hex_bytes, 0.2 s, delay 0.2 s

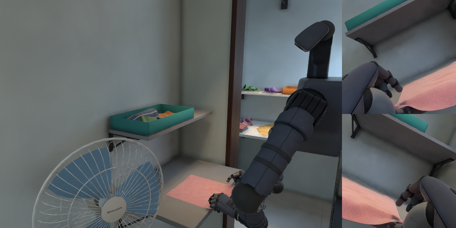R 318 640 1216, -79 57 23, -48 -80 36, 17, tips 15 24 124, 15 68 125, 6 44 73, -10 40 65, -21 39 59. L 191 639 1023, -52 57 63, 53 80 -29, 17, tips 15 -24 125, 15 -68 126, 6 -43 74, -10 -40 66, -21 -40 59. Base. Camera 1419, 0 21 98, 100 0 0

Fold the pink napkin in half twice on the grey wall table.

7FE8177FF800800800E078017F480E80081780D7F47FF80F8007FF80680C8008138037E580A7D77FE7F2E9A7FC7EF7FA8027EC7FB8008007FF8007FF80F7FE801801800800800
